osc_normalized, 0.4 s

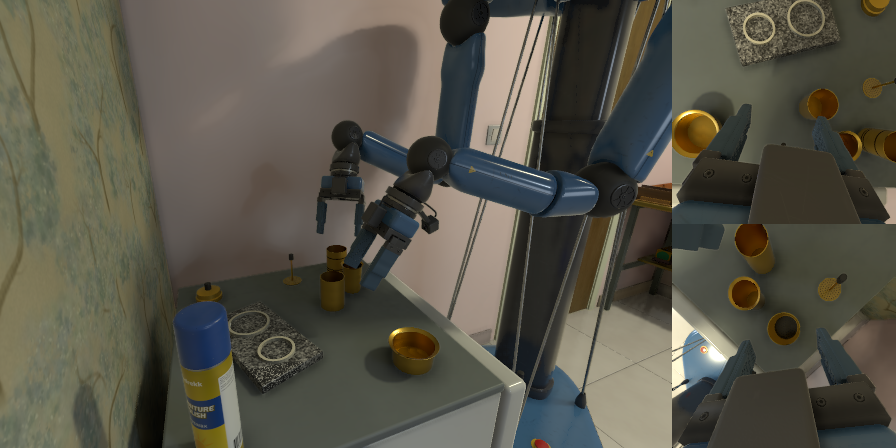R 443 -252 105, 32 25 -91, 61 -79 0, 78. L 535 -75 99, 49 -20 -85, -38 -93 0, 78. Base. Camera 897 313 361, -59 -74 -32, -78 62 -1

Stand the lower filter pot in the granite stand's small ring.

[0.000, 0.000, 0.000, 0.000, 0.000, 0.000, -0.66, -0.075, -0.312, 0.008, -0.010, 0.005, 0.184, -0.66, 0.000, 0.000, 0.000]
